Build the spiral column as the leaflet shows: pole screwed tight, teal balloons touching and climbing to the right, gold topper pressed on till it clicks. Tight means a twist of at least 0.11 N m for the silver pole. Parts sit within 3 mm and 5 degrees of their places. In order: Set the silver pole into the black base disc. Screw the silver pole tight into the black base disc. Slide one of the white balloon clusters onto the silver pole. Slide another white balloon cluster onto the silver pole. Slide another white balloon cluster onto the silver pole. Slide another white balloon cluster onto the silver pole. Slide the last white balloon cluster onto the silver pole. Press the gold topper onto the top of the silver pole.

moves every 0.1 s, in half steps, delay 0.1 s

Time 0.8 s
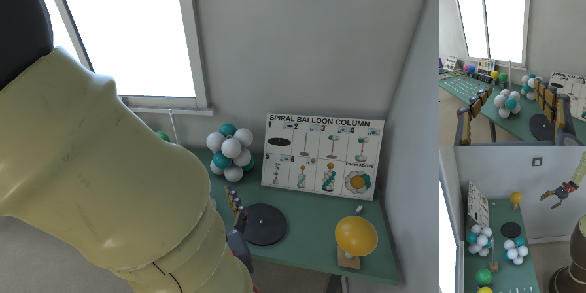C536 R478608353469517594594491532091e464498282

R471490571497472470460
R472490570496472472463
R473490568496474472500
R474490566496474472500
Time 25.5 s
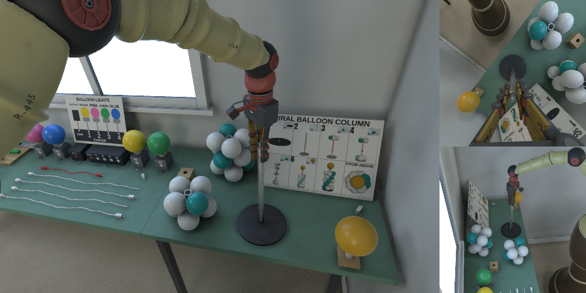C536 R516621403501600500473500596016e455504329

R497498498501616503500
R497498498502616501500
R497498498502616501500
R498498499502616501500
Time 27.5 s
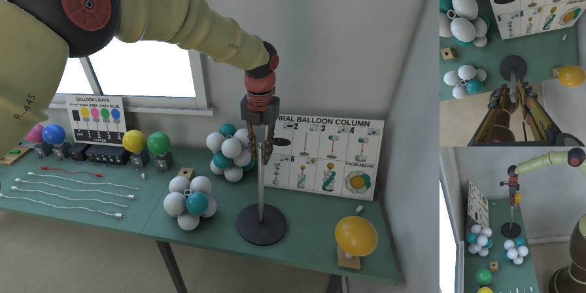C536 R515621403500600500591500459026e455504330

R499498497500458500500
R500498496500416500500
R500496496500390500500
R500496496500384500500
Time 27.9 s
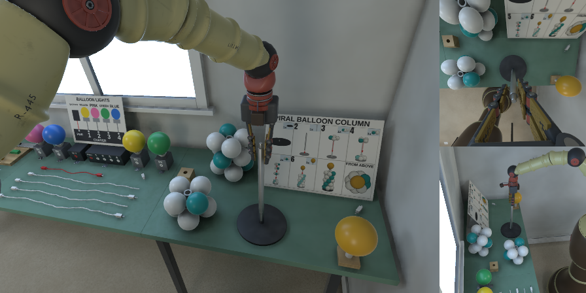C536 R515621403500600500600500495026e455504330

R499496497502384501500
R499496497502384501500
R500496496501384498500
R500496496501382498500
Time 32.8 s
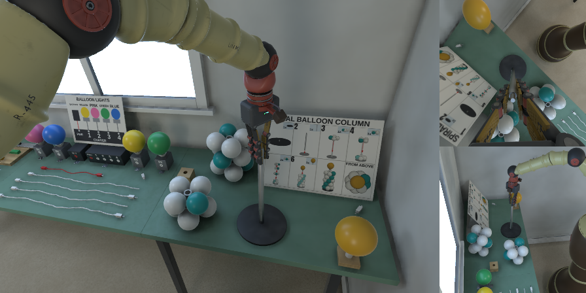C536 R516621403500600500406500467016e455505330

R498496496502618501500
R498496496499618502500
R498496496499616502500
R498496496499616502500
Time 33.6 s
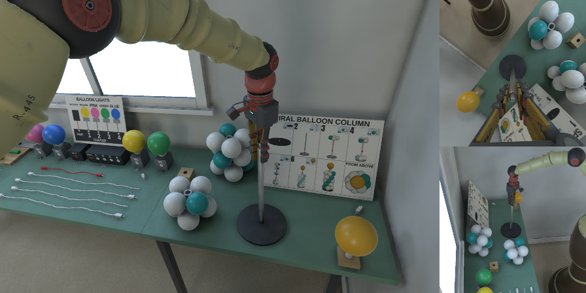C536 R516621403501600500472500596016e455504329

R497496498501616503500
R497496498502618501500
R497496498502618501500
R496496500502618501500
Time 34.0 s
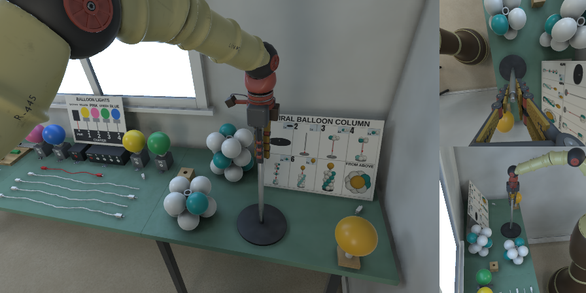C536 R516621403500600499551500586016e455505330

R496496500502616501500
R497496501502616501500
R497496501502616501500
R497496501502618501500
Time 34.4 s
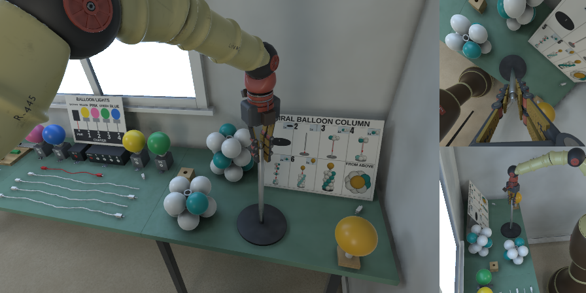C536 R516621403500600499598500522016e455505330

R498496499502618501500
R498496499502596501500
R498496499500554500500
hold
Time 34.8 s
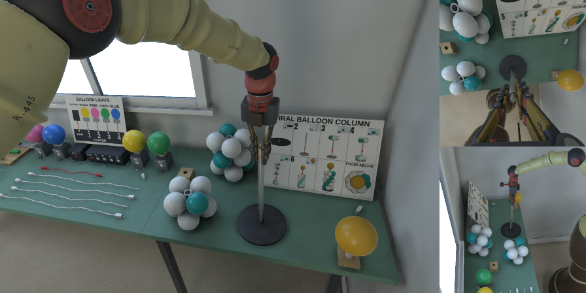C536 R515621403500600500591500459016e455505330

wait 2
R498496499502498501514
R498496499502498501510
hold
R498496499500500500500
hold
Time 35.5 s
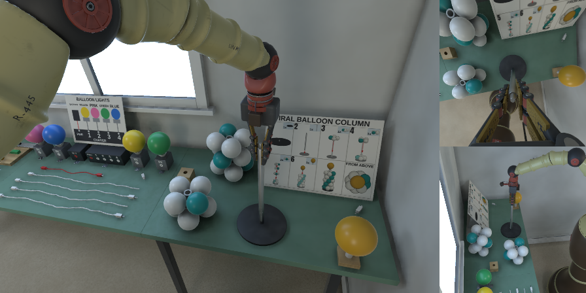C536 R515621403500600500591500459016e455505330

hold
hold
hold
R500496496500478500500
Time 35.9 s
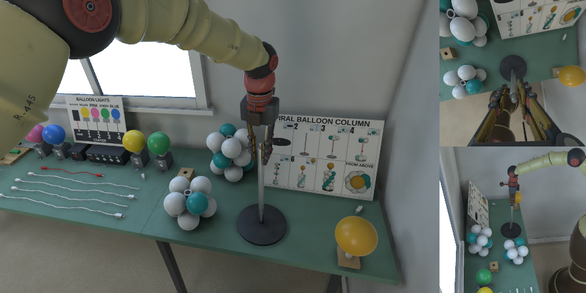C536 R515621403500600500591500459026e455505330

R500496496500436500500
R501496498502400501500
R501496498502386501500
R500496496501384498500
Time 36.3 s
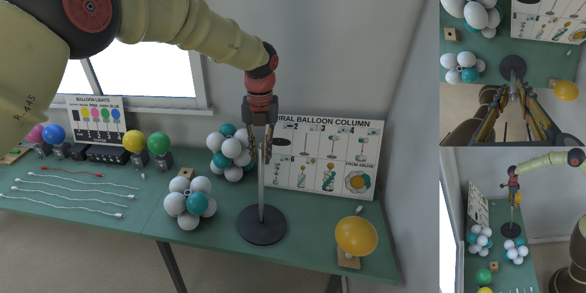C536 R515621403500600500600500505026e456505330

R500496496501382498500
R498496496500382500500
R499498497500382500500
R499498497500382500500
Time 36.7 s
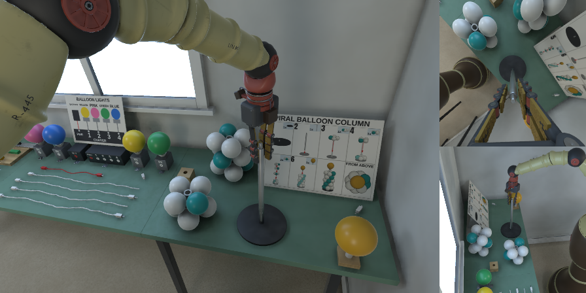C536 R515621403500600500564500576026e455505330

R500496496500382500500
R500496496500382500500
R500496496500384500500
R499498497500384500500
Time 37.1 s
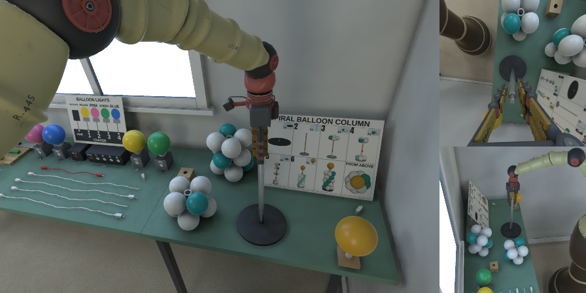C536 R515621403500600500488500599026e455505330

R501496498500382500500
R501496498500382500500
R500496496502382501500
R500496496502384501500
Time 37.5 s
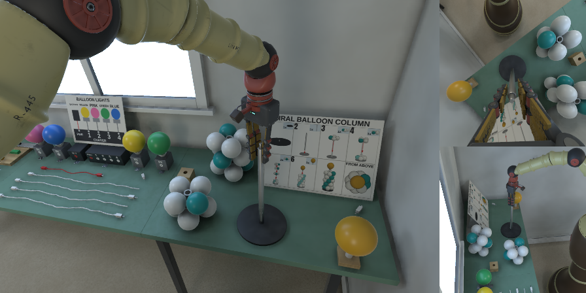C536 R515621403500600499419500559026e455505330

R500496496501384498500
R499496497501382498500
R499498497500382500500
R499498497500382500500
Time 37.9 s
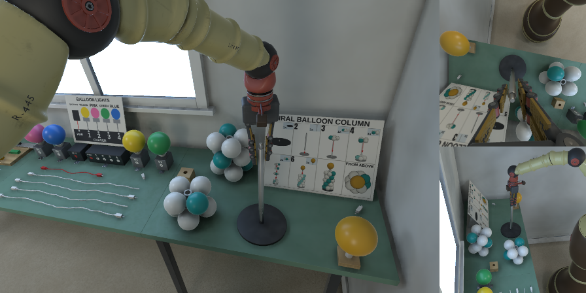C536 R515621403500600500402500481026e455505330

R501498498501382498500
R499496497501382498500
R500496496500384500500
R500496496500384500500
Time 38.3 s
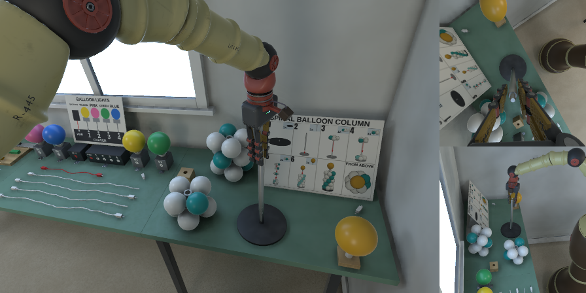C536 R515621403500600500447500415026e455505330

R499496497500382500500
R499496497500382500500
R499496497500382500500
R500496496502404501500
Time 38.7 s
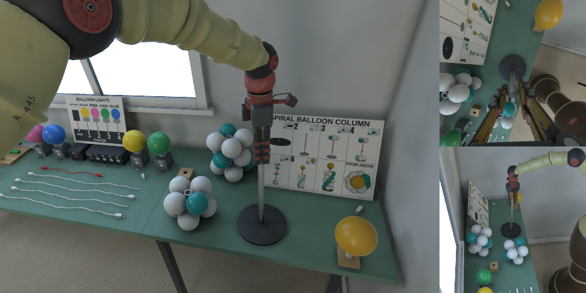C536 R515621403500600499525499403026e455505330

R500496496502446501500
hold
hold
hold
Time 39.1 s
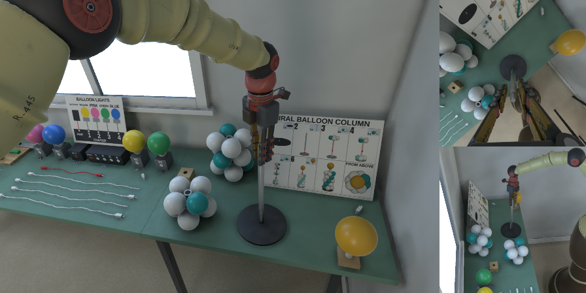C536 R515621403500600500556500417026e455505329

hold
hold
R498498499
hold
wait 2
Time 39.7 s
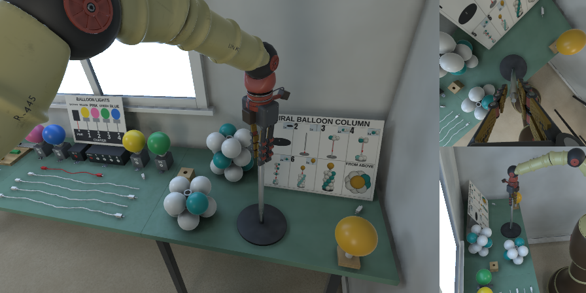C536 R515621403500600500556500417026e455505330

R500496496501500498474
hold
hold
hold
hold
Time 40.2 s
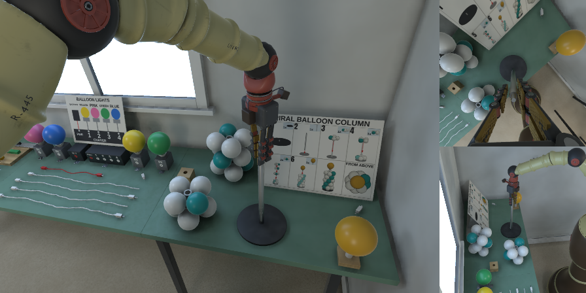C536 R515621403500600500556500417018e455505329

hold
R498496499
hold
R498496499500520500500
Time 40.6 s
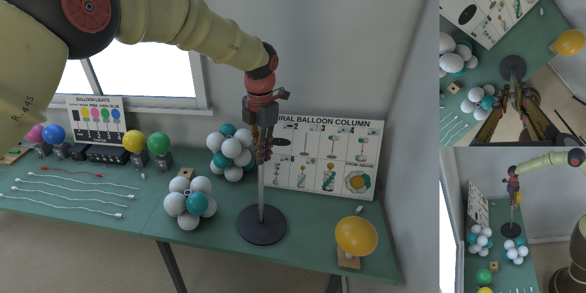C536 R515621403500600500556500417016e455505329

R498496499500560500500
R498496499500596500500
R498496499500612500500
R498496499502614501500
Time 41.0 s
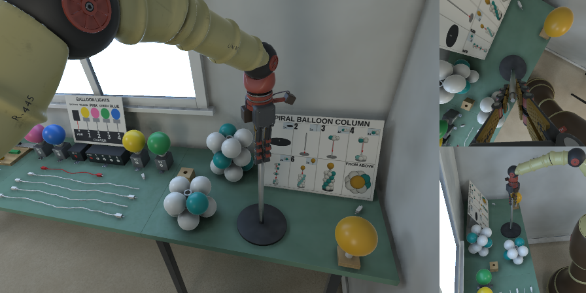C536 R515621403501600500504500400016e455505330

R499496497502614501500
R499496497501616503500
R499496497501614503500
R498496496502614501500
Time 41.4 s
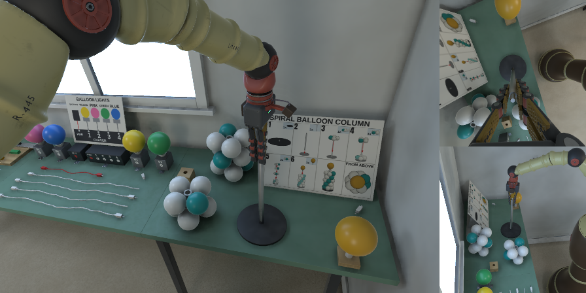C536 R516621403500600500431500427016e455505330

R497496498500614500500
R497496498500614500500
R497496498500614500500
R497496498500614500500
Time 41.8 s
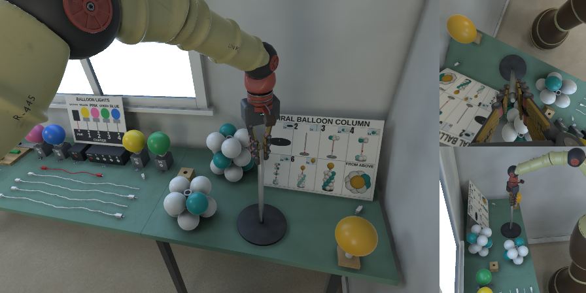C536 R516621403500600500400500498016e455505329

R497496498501612503500
R497496498501612503500
R497496498502614501500
R497496498500604500500
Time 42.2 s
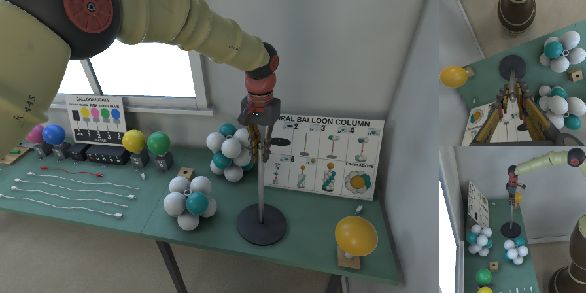C536 R516621403500600500428500569016e455505329

R497496498502580501500
R497496498501560503500
R496496500501552503500
R496496500500544500500
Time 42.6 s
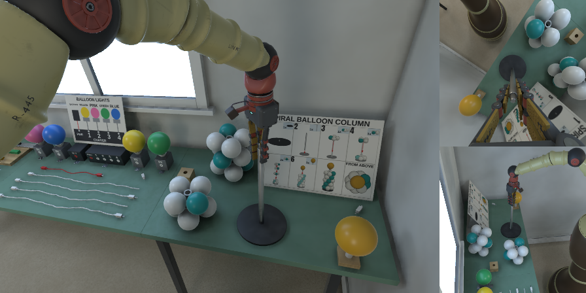C536 R516621403500600500468500595016e455505330

R496496500500532500500
R498496499500522500500
R497496501502518501500
R497496501502518501500
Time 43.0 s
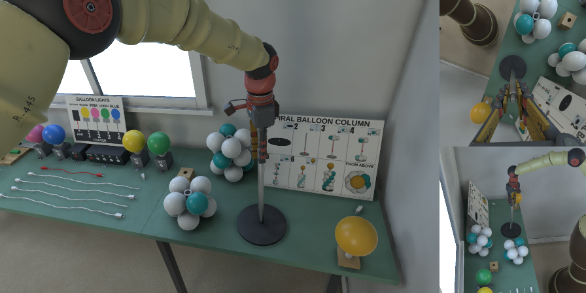C536 R515621403500600499486501599016e455505330

R498496499502518501500
R498496499500514500500
hold
hold
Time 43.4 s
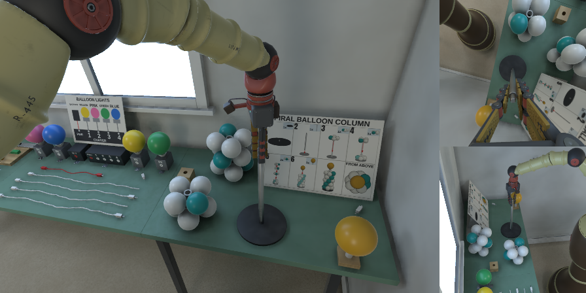C536 R516621403500600499495501600016e455505330

R499496497
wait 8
R499496497500500500514
R499496497500500500512
hold
hold
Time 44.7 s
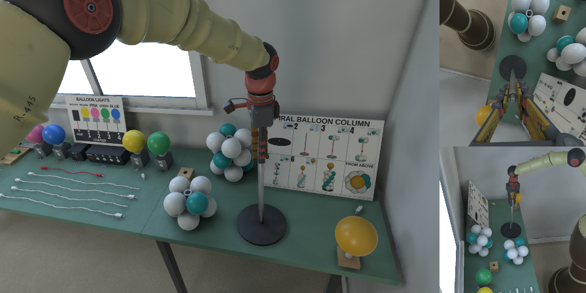C536 R516621403500600499495501600017e455505330

hold
hold
hold
hold
R498476496502500501540
